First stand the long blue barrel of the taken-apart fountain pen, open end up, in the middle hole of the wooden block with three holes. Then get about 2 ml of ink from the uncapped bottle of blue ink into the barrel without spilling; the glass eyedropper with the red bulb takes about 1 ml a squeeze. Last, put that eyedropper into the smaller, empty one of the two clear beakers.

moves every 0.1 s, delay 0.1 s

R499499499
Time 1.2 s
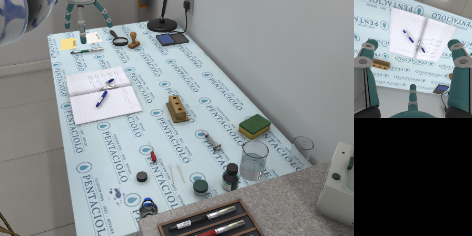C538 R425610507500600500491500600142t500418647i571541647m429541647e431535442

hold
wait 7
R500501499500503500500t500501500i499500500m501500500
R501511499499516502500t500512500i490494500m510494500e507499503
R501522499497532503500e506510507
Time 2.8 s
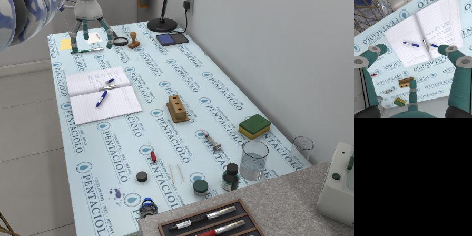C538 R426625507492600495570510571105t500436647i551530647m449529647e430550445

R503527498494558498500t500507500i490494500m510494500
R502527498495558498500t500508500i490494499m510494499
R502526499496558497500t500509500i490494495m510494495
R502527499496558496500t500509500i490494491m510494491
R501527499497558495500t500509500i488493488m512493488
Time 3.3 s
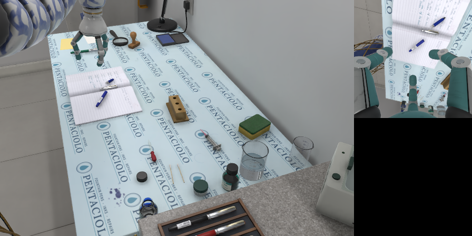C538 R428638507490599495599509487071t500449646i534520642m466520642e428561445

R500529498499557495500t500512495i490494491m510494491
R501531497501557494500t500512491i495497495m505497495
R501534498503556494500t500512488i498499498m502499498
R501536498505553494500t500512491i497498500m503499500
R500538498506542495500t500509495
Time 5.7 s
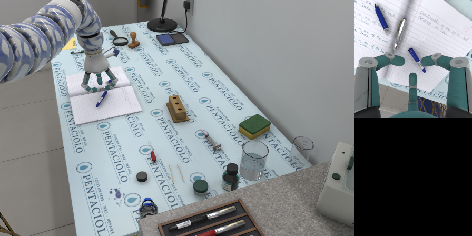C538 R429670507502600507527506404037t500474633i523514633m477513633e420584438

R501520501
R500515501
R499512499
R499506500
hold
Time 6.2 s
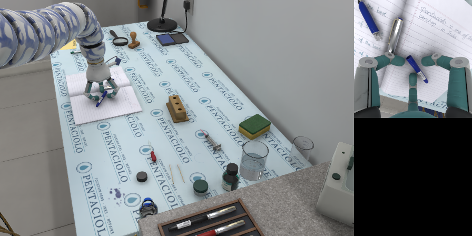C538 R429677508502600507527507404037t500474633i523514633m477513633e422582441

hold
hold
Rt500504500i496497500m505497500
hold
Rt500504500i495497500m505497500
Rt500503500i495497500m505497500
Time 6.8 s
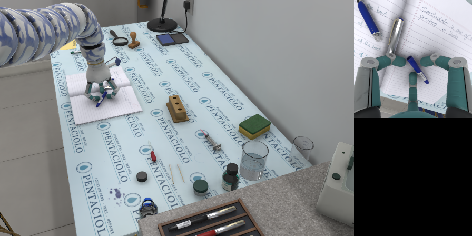C538 R429677508502600508527507404028t500477633i520511633m481511633e422582441

Rt500503500i495497500m505497500
Rt500503500i495497500m505497500
Rt500504500i495497499m505497499
Rt500504500i499500499m503499499
Rt500504500i500500499m500500499
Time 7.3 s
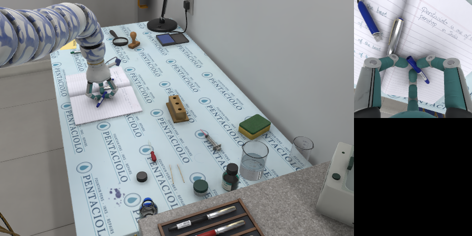C538 R429677508502600508527507404016t500482633i514508633m487507633e422582441

Rt500505500
Rt500505500
Rt500505500
Rt500500499i498499498m501500499
Rt500501498i495496497m504498498
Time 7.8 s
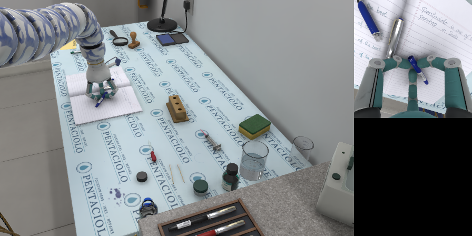C538 R429677508502600508527507404014t500488633i515509633m487507632e422582441

Ri494496496m505498497
Rt500503498i495496497m504498498
hold
Rm503500499
hold
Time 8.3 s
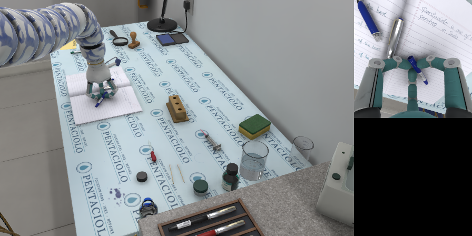C538 R429677508502600507527507404011t500488632i514508632m489505631e422582441

hold
R499492499m503501499
R500483498500499500500
R505472496500497505500
R512464493500493511500
R526462491503489518500
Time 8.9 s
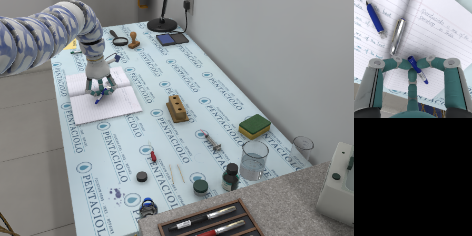C538 R430671507498600508529508404011t500488632i514509632m489505631e425583437

R536464489507486522500
R541469487514486524500
R541475487520487524500e569519458
R538481487525490520500
R534484488529493516500
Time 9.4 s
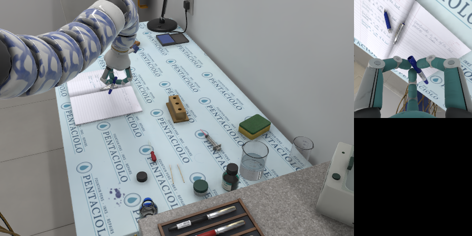C538 R445656503464591521540536416011t500488632i514509632m489505631e453588422

R529487489531497512500
R527489489532500508500
R526489490533502504500
R527491490534505501500
R527491490534507498500
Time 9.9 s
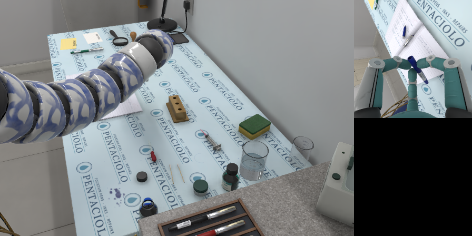C538 R458650500452565558535575445011t500488632i514509632m489505631e461606398

R528492490534511495500t500501499i496495497m503502499e485543450
R531491489534514492500e479542453
R537491488533517489500t500502499i495497497m503499498e474538458
R542492487531520487500
R548492486527523487500
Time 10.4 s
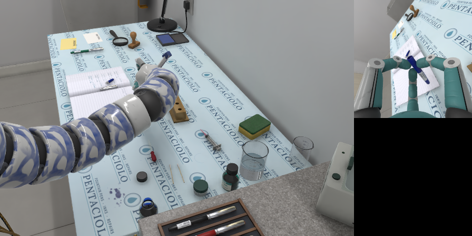C538 R473645496470530591538591482011t500488632i514508632m489505631e452623378

R553495485523525487500
R552503484516525490500
R548511487510522492500
R534520491505517495500
R518525496502510498500
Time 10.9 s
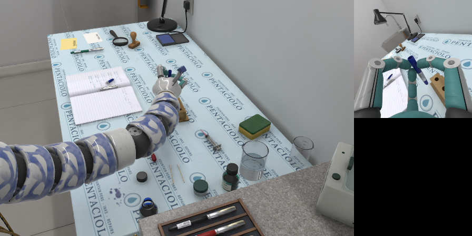C538 R496644490506505600549587493011t500488632i514509632m489504631e446630373

R506520498501505499500
R500511499500502500500
R500502500
hold
hold
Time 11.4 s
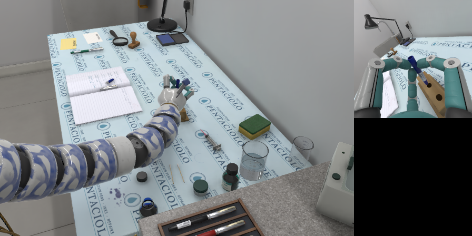C538 R500651489512503599549587491011t500488632i514509632m489504631e446631373

hold
Ri495496497m503501499
hold
R499500501
hold
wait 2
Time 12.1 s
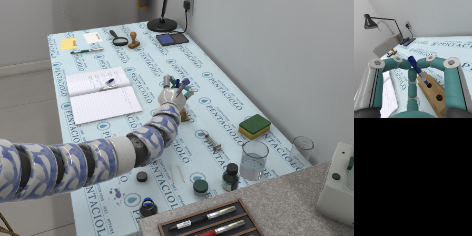C538 R500651489513503599549587491011t500488632i514509632m489505631e447631373

R498504502500500497500
R498508502500500495500
R498513502
R498516501
R499517500
R500517500
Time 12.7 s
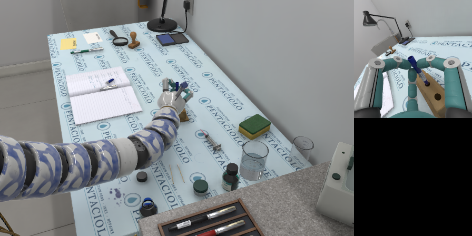C538 R499655490513502599553584491011t500488632i514509632m489505631e449631373

R499517500
R499515500
R499509500
hold
hold
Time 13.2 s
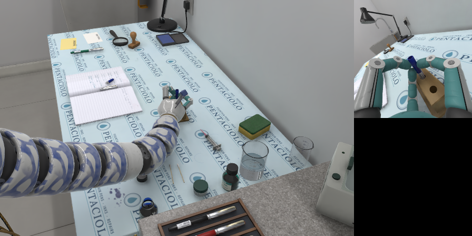C538 R499662490513502599553584491011t500488632i514509632m489505631e453631373

hold
Ri497496498
Rt500501500i499499500m501500500
Rt500499500i501501500m499501500
Rt500497500i502502500m497502500
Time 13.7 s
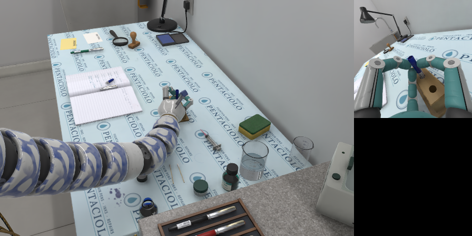C538 R499662490513503599553584491011t500488632i515509633m489505631e453631373

Rt500494500i504502499m495503500
Rt500486501i510505499m488508501
Rt500489501i507503500m487509501
Ri504502500m491506501
Rm497503501
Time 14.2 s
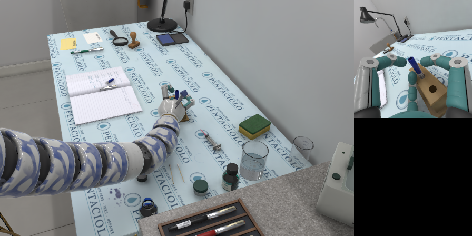C538 R499662490513503599553584491036t500475633i523513632m477512632e453631373

Rm499502501
Rm500502501
R499498500
R499497499
R499494497m501501501
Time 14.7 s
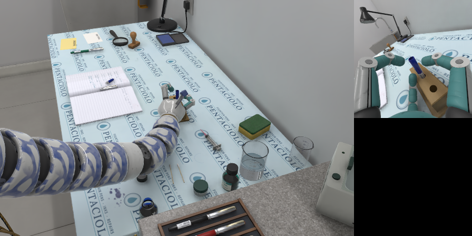C538 R499661490513503599553584491038t500474633i523513632m476514633e452631373

R498493494m501499500
R496490488
R495487483
R495483481
R496481483
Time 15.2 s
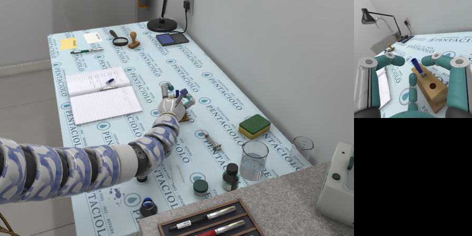C538 R499657485513503599553584490037t500474633i523513632m477514633e445633369

R496487489
hold
hold
R500499500
hold
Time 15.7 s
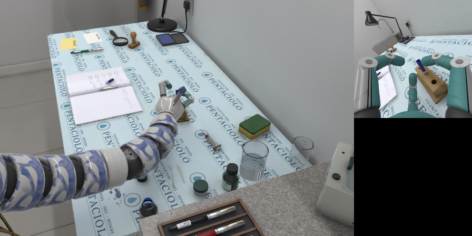C538 R498653481513503599553584491037t500474633i523513632m477513633e442634367

R500498499500499497500
R499489496498496485500
R498480492496492471500e511500487
R495477484495488458500
R493480478494485451500
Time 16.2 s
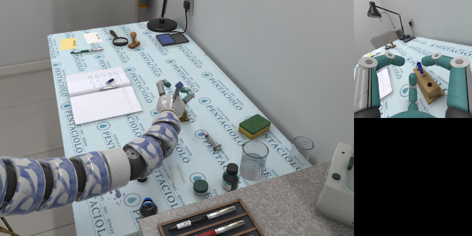C538 R497648478505504600576564493037t500474633i523513632m477513633e445634363

R491488474493483447500
R492492474493482446500
R491496475493480447500
R493497476493479448500e529489478
R492499478492477450500
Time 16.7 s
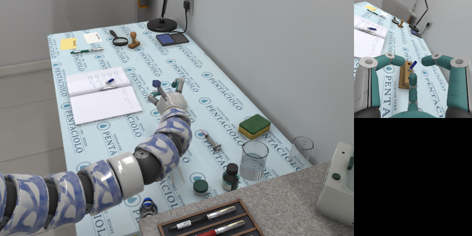C538 R493644466486519597598487517037t500474633i523513632m477513633e455632353

R494499479492475451500
R493499480492473452500
R494501481492472453500
R493502481492470454500
R494502481492469456500
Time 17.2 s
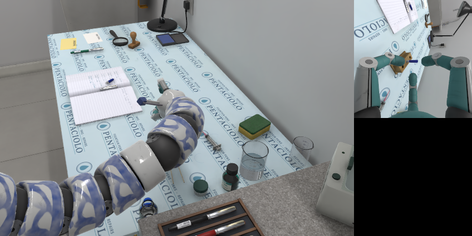C538 R491645457473546585548431553037t500474633i523513632m477513633e467623348

R493503482492467458500e525473499
R493503482491466460500e524471502
R493503482490464461500
R493503483490463463500
R492505482489461465500
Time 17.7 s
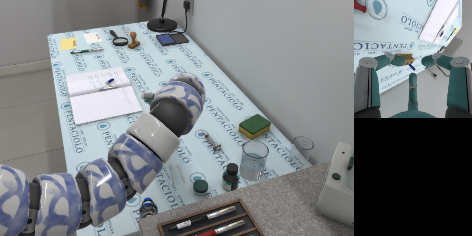C538 R488647448472574561467433566037t500474633i523513632m477513633e476610349

R493506482488460467500
R492507481487459469500
R491507481486458471500
R490510478484457474500
R491513477483457477500e498477519
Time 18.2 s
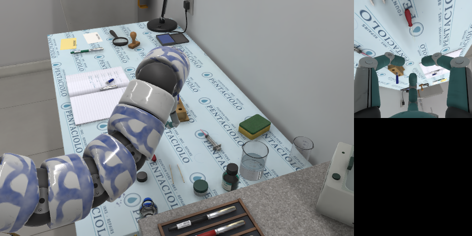C538 R485651438484594530409474533037t500474633i523513632m477513633e477599355

R491519476482456480500
R491524477483457483500
R492530483485465488500
R495532490489475492500
R497523496494487496500
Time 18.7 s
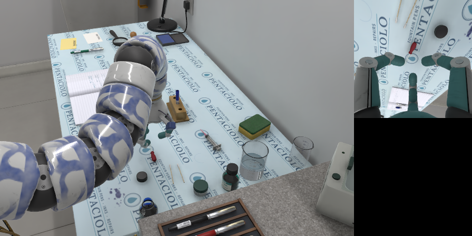C538 R482663428499600502403499477037t500474633i523513632m477513633e473596362

R499511498
R499503499499499499500
hold
hold
R499508500e501498499
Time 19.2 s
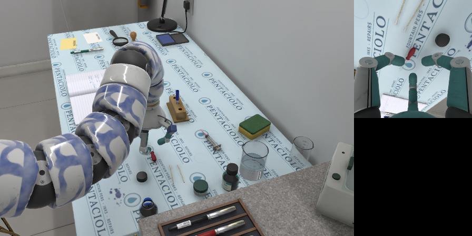C538 R482666428500600500404500473037t500474633i523513632m477513633e472597363

R499517501e500500500
R499524501e498504501
R500525502e495509502
R499524502e494511502
R499522501501501500500e495510502
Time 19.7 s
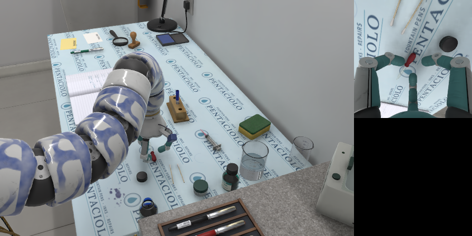C538 R482676428500600500404500473037t500474633i523513632m477513633e471599364

R499517501e496508501
R499512500e496508500
Re498505500
hold
hold
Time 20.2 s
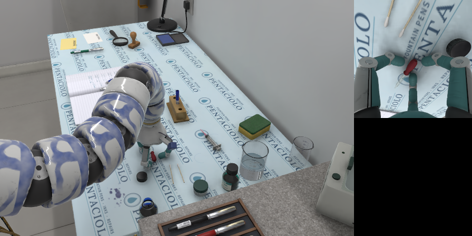C538 R482681428500600500404500474037t500474633i523513632m477513632e469602364

R499501500
Rt500499500
Rt500504500i496498500m504498500
hold
Rt500504500m504498500
Rt500503500i496498500m504498500
Rm504498500
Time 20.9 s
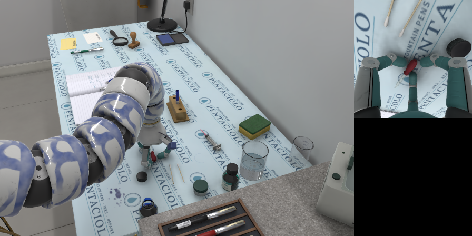C538 R482681428500600500404500474028t500478632i519511632m481511632e469602364

Rt500503501i496498501m504498501
Rt500503501i497498501m504498501
Rt500503500i496498500m504498500
Rt500504500i496497500m504497500
Rt500499500i501500500m504497500
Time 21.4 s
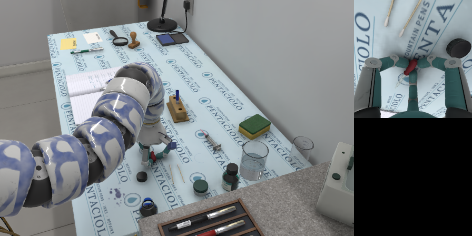C538 R482681428500600500404500474018t500482633i515509632m487508632e469602364

Ri501500500m504497500
Rt500501499i497498499m502499499
Rt500505498i494496497m503498497
Rt500507496i492495495m505497495
Rt500506497i494497496
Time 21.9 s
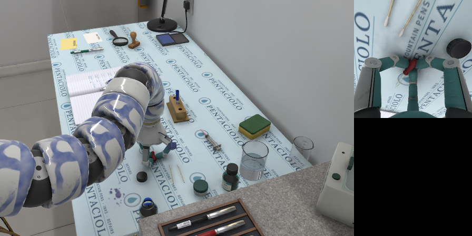C538 R482681428500600500404500474011t500484632i511506631m490506631e469602364

Rt500505498i496497498m504497498
hold
Rt500505498m503496499
Rm503496498
Rt500505498i497496499
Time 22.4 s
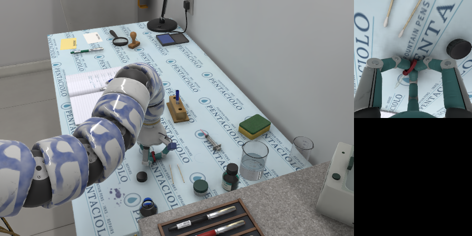C538 R482681428500600500404500474006t500486631i509506630m493505631e469602364

hold
hold
hold
R499496500e499496501
R499490500t500506497m503495498e499490501
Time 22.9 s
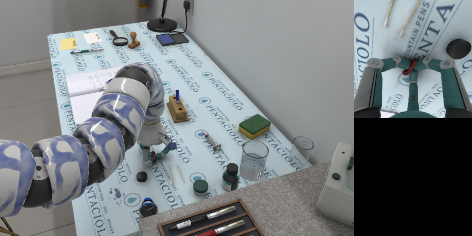C538 R482681428500600500404500474006t500486632i508505631m493505631e469601364

R499481500e500481501
R500474500e501476501
R500468500e502472500
R499470500e501473501
R499472500e500474501
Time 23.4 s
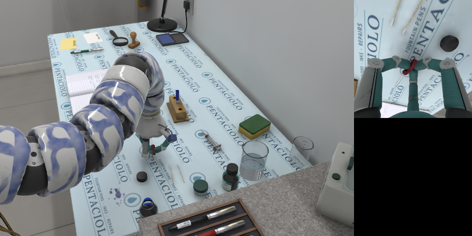C538 R482670428500600500404500474006t500486632i508505631m493505631e470590364

R498473501t500506496i498496497m502494497e499474501
R499473501e499474501
R499473500e500474501
R499474500e500474501
R499475500e500475501
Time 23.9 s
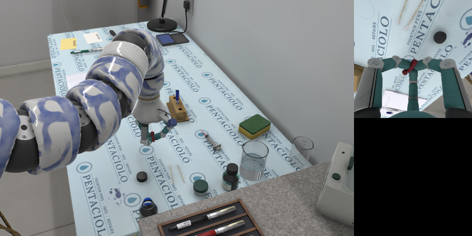C538 R482658428500600500404500474005t500486632i508505631m493505631e470578364

R499479501e499477501
R499485500e498483501
hold
hold
hold
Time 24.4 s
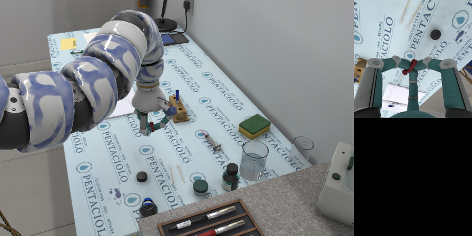C538 R482651428500600500404500474005t500486632i508505631m493505631e469572364

hold
Ri499496498m501494497
hold
R500498498501502499500
R500495490503507496500
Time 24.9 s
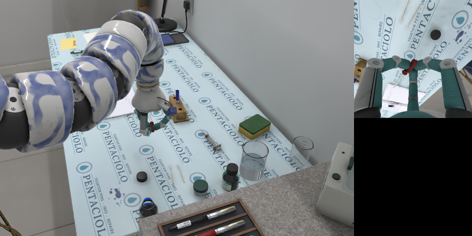C538 R482651428500600501403501474006t500486632i508505631m493505631e469572363

R500492481507513494500
R499489474512519492500
R499487471517523493500
R499487472520525495500
R499488475523526498500
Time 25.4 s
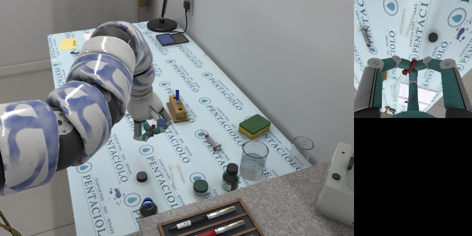C538 R483646418514597518401513505006t500486632i508505631m493505631e469572339

R498490477525528502500e486504430
R499491480528530506500e481508431
R499491482530531509500i500495498
R500492483531533512500
R500492485533534515500e453530443
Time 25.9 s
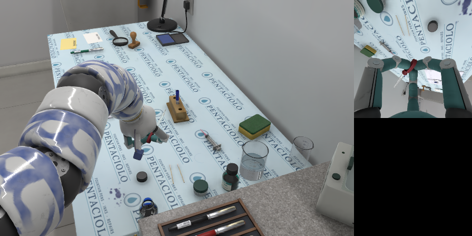C538 R483642409521585549415492551006t500486632i509505631m493505631e459578310

R500493485534535518500
R501493485535536519500
R500494484535536521500
R501494484535536522500
R501495484536535523500
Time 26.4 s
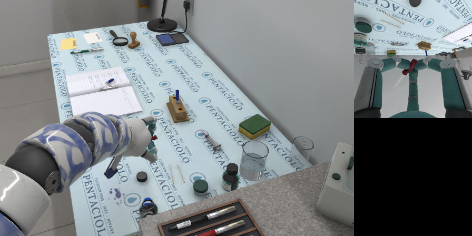C538 R483638403532560573462438568006t500486632i509505631m493505631e429595293

R500495484536535524500
R500494484537534524500
R499493484537533525500
R500492484538532525500
R500491484539530525500
